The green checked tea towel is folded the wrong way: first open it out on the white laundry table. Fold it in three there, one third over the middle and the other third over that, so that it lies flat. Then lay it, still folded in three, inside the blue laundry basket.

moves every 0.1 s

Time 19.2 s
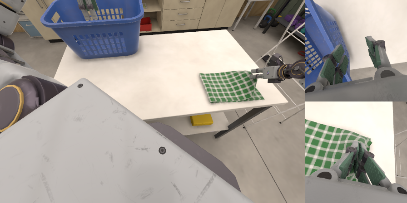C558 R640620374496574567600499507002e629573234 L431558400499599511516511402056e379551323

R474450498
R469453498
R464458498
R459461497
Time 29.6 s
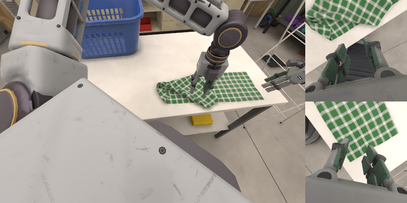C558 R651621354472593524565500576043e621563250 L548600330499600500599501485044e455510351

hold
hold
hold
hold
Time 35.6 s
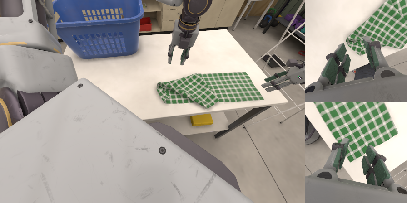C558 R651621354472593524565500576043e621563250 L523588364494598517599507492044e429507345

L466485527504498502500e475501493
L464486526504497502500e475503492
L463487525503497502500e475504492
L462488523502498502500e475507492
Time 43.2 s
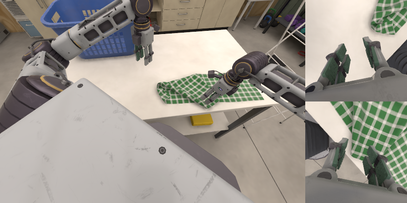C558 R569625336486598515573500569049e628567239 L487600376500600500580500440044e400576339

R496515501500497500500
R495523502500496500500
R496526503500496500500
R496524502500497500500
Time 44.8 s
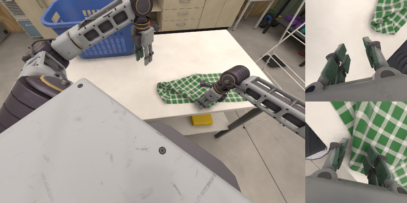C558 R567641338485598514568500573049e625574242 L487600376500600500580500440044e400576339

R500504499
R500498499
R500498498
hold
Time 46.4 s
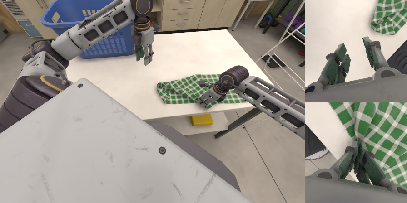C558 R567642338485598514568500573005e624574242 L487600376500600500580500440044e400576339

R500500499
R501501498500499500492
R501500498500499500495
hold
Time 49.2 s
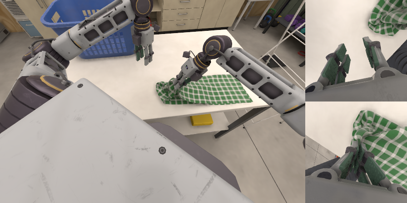C558 R529615347457590504587541527002e609573260 L487600376500600500580500440044e400576339

hold
hold
hold
hold
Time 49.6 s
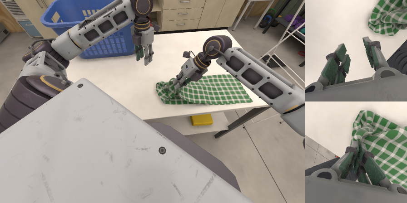C558 R529615347457590504587541527002e609573260 L487600376500600500580500440044e400576339

hold
hold
hold
hold
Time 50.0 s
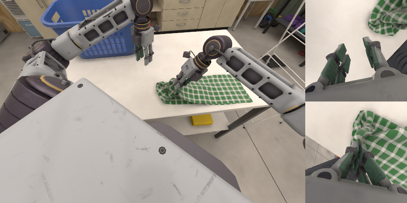C558 R529615347457590504587541527002e609573260 L487600376500600500580500440044e400576339

hold
hold
hold
hold
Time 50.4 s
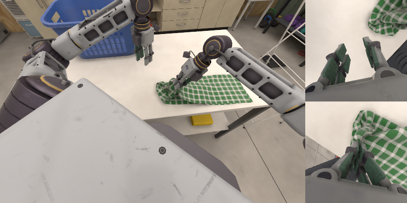C558 R529615347457590504587541527002e609573260 L487600376500600500580500440044e400576339

hold
hold
hold
hold
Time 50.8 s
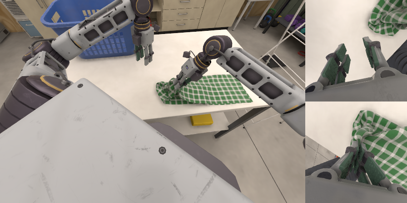C558 R529615347457590504587541527002e609573260 L487600376500600500580500440044e400576339

hold
hold
hold
hold
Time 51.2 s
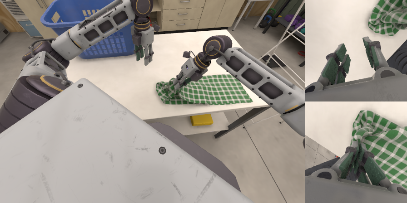C558 R529615347457590504587541527002e609573260 L487600376500600500580500440044e400576339

hold
hold
hold
hold
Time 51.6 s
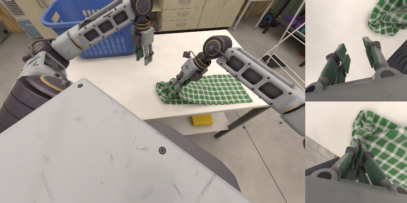C558 R529615347457590504587541527002e609573260 L487600376500600500580500440044e400576339

hold
hold
hold
hold
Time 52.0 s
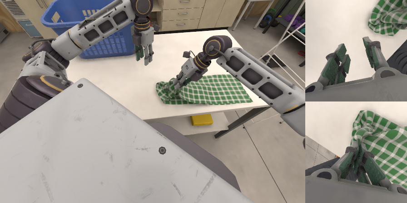C558 R529615347457590504587541527002e609573260 L487600376500600500580500440044e400576339

hold
hold
hold
hold
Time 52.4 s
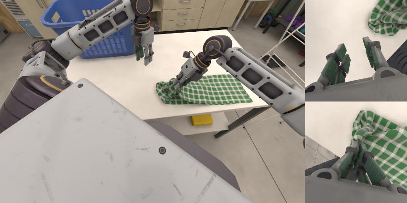C558 R529615347457590504587541527002e609573260 L487600376500600500580500440044e400576339

hold
hold
hold
hold
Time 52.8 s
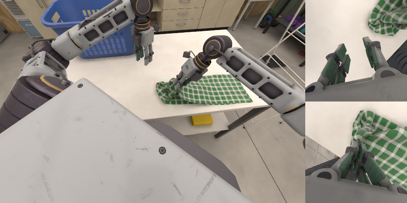C558 R529615347457590504587541527002e609573260 L487600376500600500580500440044e400576339

R501496487497499501500
R503494475494499502500
R505495469492498503500
R505498471492498503500
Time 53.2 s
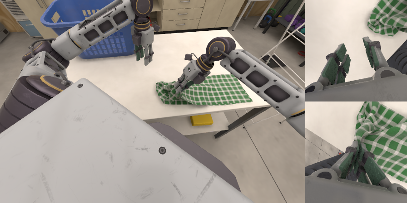C558 R530614341455590499587543525002e613574257 L488600376500600500580500440044e400576339

R504505481
R504511493498499501500
R506518502
R510522507500499500500
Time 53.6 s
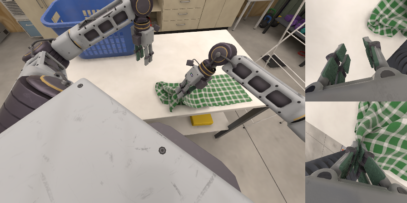C558 R533619336453588493585547524002e614576255 L487600376500600500580500440044e400576339

R514523509501499500500
R518521512501499500500
R519520513501498500500
R519520514501498499500
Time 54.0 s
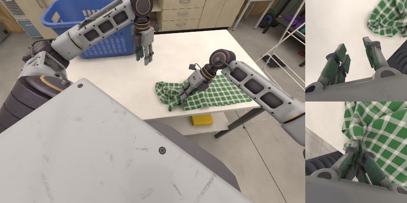C558 R539629341453588492584547527002e612579255 L487600376500600500580500440044e400576339

R520519514502499498500
R521517514502499497500
R520515513502499497500
R517512512501499497500
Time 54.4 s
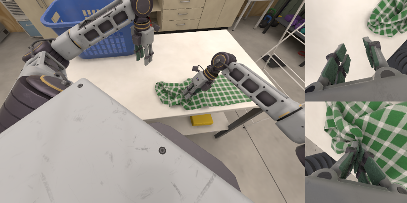C558 R547636347456590493585544529002e609580257 L487600376500600500580500440044e400576339

R511506507501500498500
hold
hold
R500498498
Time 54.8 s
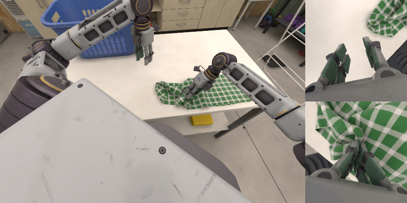C558 R550638350458591493586542530002e608580258 L487600376500600500580500440044e400576339

hold
hold
hold
hold
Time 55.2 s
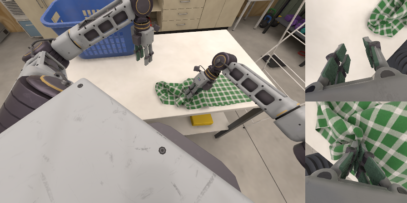C558 R550638350458590493586542530002e608580258 L487600376500600500580500440044e400576339

hold
hold
hold
hold
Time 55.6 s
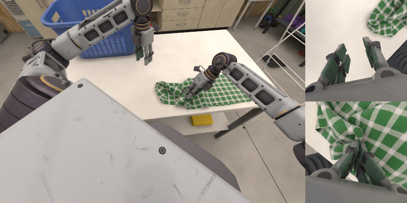C558 R550638350458590493586542530002e608580258 L487600376500600500580500440044e400576339

hold
hold
hold
hold
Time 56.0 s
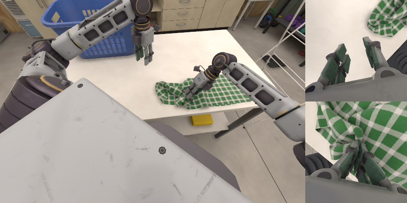C558 R550638350458590493586542530002e608580258 L487600376500600500580500440044e400576339

hold
hold
hold
hold
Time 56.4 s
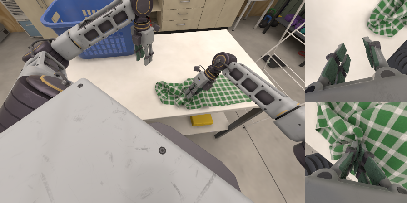C558 R550638350458590493586542530002e608580258 L487600376500600500580500440044e400576339

hold
hold
hold
hold
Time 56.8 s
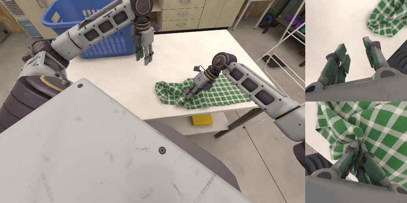C558 R550638350458590493586542530002e608580258 L487600376500600500580500440044e400576339

hold
hold
hold
hold
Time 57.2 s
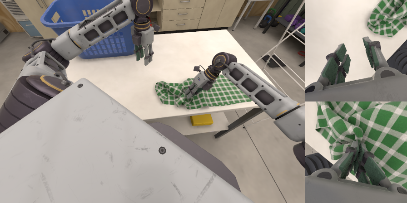C558 R550638350458590493586542530002e608580258 L487600376500600500580500440044e400576339

hold
hold
hold
hold
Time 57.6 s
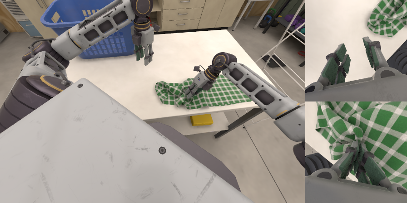C558 R550638350458590493586542530002e608580258 L487600376500600500580500440044e400576339

hold
hold
hold
hold
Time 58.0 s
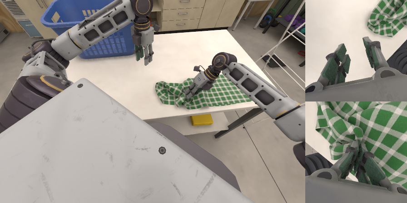C558 R550638350458590493586542530002e608580258 L487600376500600500580500440044e400576339

R503498499500500500521 L506500491500497500500e504500503
R506496500500500500529 L513501483500494500500e505497505
R508486500 L517501479501492500500e507497506
R509474500 L517501479501491500500e507498506
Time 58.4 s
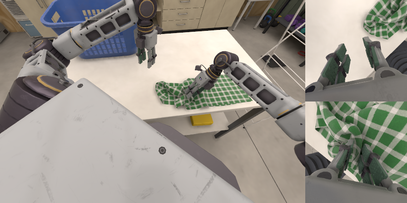C558 R552637350458590493586542529031e609579258 L492601371499600500584501446044e401575340

R513462500501499500500 L517502479500491500500e509499507
R520457499502498499500 L517502479500492499500e510499507
R534463499505496498500 L517501479500492499500e511500507
R547478498508492497504 L517501479500492500500e512500508
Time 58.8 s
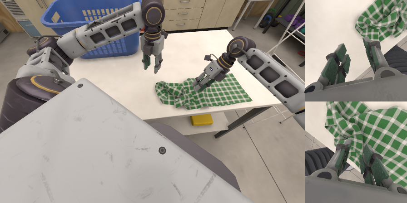C558 R560621350459591496585540534031e614572256 L499602363500600501590501457044e405574343

R558493497509490497500 L518502478499491500500e515499509
R560499497510489496500 L519503478500491500500e515500509
R559503497510489495500 L519503478500491499500e515500508
R559503497511489495504 L519504477500491499500e517502508
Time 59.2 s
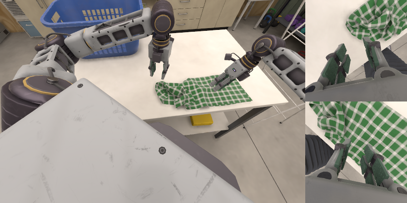C558 R584620350465594503581529551035e621569248 L507604354500600500595501469044e410573346

R559502496510489495500 L520504477500490499500e520505508
R559503496510489494500 L521506476500490500503e522504509
R559502497510489494500 L522507476500490500500e524505509
R558502497510489494504 L523508476500490500500e525505509
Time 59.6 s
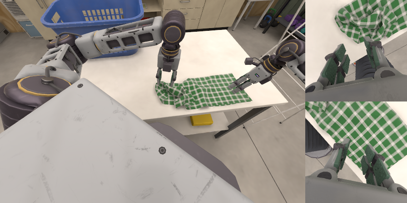C558 R609622350471595511573515567039e626568242 L515607345500600500599500483047e418575350

R554502497509490494500 L524509475500490500500e528508508
R546501497508491495500 L525510475500490500500e529508507
R532500498505494496500 L525512475500490499500e529509505
R521500498503496497500 L524512476500490499503e529508504
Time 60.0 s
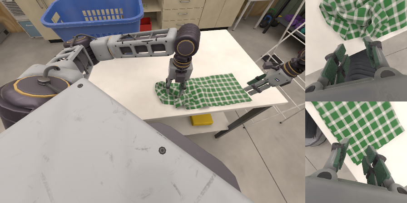C558 R628623350475595518564502577043e628568238 L526612336500600500600500498047e429577353

R510499499502498498500 L522511477500490500500e528507504
L518508482500492500500e524507502
L510505488e514507500
L503501495500499499500
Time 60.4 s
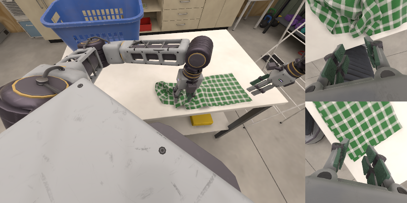C558 R631623350476595520563500578043e628568238 L533616328499600500600501509050e439580354

hold
hold
hold
hold
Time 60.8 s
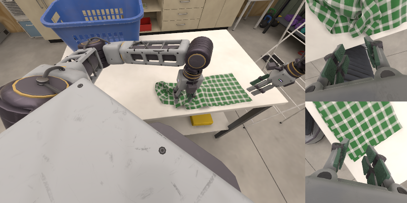C558 R631623350476595520563500578043e628568238 L534616328500600500600500509050e439580354

L500499500
L499499501
hold
hold
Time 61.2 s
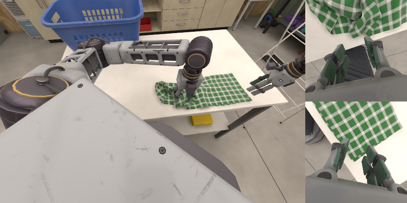C558 R631623350476595520563500578043e628568238 L533616329500600500600500509050e438580354

hold
R495507500 L500502500501504499500
R492515502 L501505502503508498504
R490520502 L501510505505513498500
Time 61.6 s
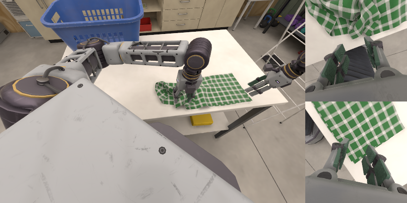C558 R630625350476595519563500578043e628569239 L534617329501600501600499505050e438580354

R491519503 L502512507507517497506
R492518502 L502514507507519497500
R493518501 L502514507508520497500
R497516500 L501514508508520498500
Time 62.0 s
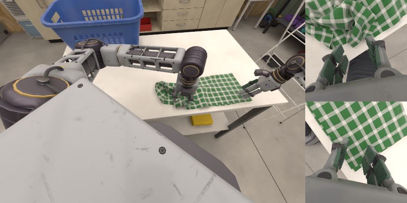C558 R626634352476595519563500578043e626572240 L535624333506599511597496477056e435581353

R499514499 L502515507509520498504
R500508499 L502516507508518498500
R499502498500499500500 L501516506507516499500
L500519503505511500500
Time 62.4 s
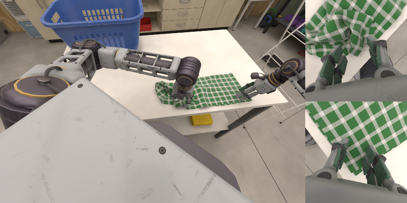C558 R626639352476595519563500578043e625574240 L536631336512597520588499452060e432581352

R499498499 L500521501503505500490
L500519500
L500514499501500500463
L500507498
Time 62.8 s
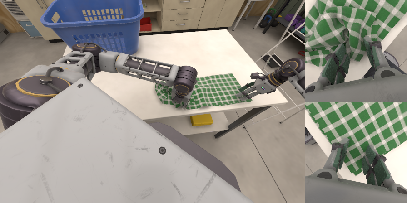C558 R626639352476595519562500578043e625574241 L536639337513597522585500448040e431583351

L500502499500500499500
Le500497501
L499498499
hold
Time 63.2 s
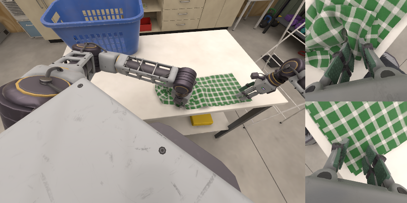C558 R626639352476595519562500578043e625574241 L536640337514597522585500448022e431583351

hold
hold
hold
hold
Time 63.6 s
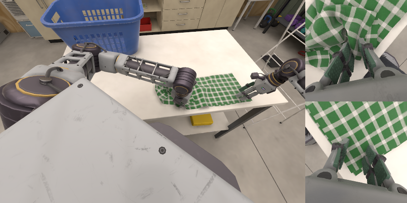C558 R626639352476595519562500578043e625574241 L536640336514597522585500448022e431583351

hold
hold
hold
hold
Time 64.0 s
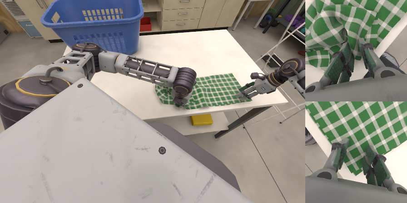C558 R626639352476595519562500578043e625574241 L536640336514597522585500448022e431583351

hold
hold
hold
hold
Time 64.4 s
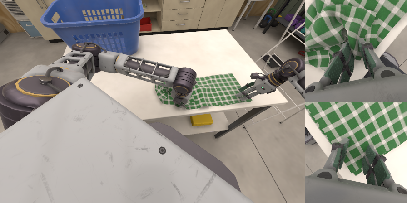C558 R626639352476595519562500578043e625574241 L536640336514597522585500448022e431583351

hold
hold
hold
hold
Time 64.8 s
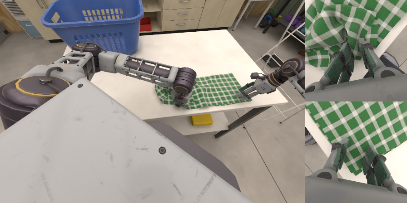C558 R626639352476595519562500578043e625574241 L536640336514597522585500448022e431583351

hold
hold
hold
hold
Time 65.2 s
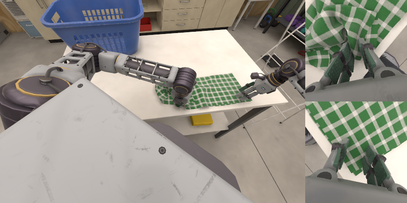C558 R626639352476595519562500578043e625574241 L536640336514597522585500448022e431583351

hold
hold
hold
hold
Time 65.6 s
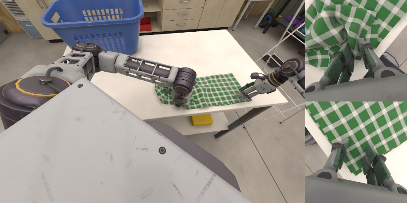C558 R626639352476595519562500578043e625574241 L536640336514597522585500448022e431583351

hold
hold
hold
hold
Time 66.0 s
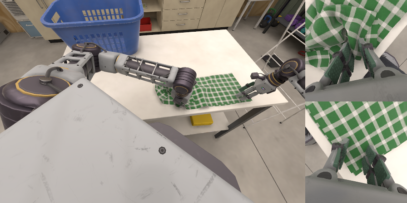C558 R626639352476595519562500578043e625574241 L536640336514597522585500448022e431583351

hold
hold
hold
hold
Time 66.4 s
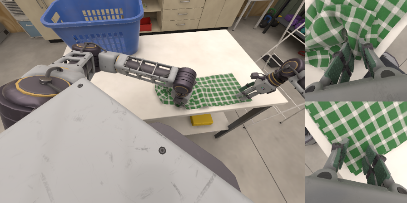C558 R626639352476595519562500578043e625574241 L536640336514597522585500448022e431583351

hold
hold
hold
hold
